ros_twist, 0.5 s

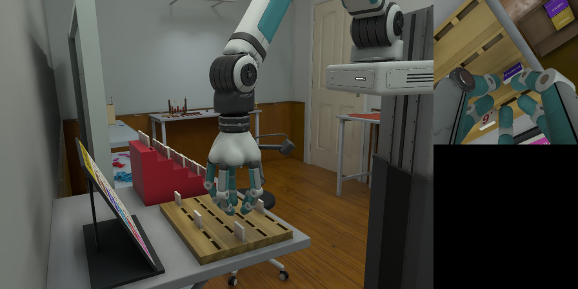R 529 370 69, 0 0 -100, 93 36 0, 30, tips 0 -23 147, 22 -7 146, 13 19 147, -13 19 147, -22 -7 146. Camera 596 968 324, -5 -98 -22, -100 6 -3

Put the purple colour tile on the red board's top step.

twist: {linear: {x: -0.014, y: 0.017, z: -0.035}, angular: {x: 0.00, y: 0.00, z: 0.00}}
gripper: {position: 0.030}
thumb: {thumb_x: 0.000, thumb_y: 0.000, thumb_z: 0.000}
index: {index_x: 0.000, index_y: 0.000, index_z: 0.000}
middle: {middle_x: 0.000, middle_y: 0.000, middle_z: 0.000}
ring: {ring_x: 0.000, ring_y: 0.000, ring_z: 0.000}
little: {little_x: 0.000, little_y: 0.000, little_z: 0.000}
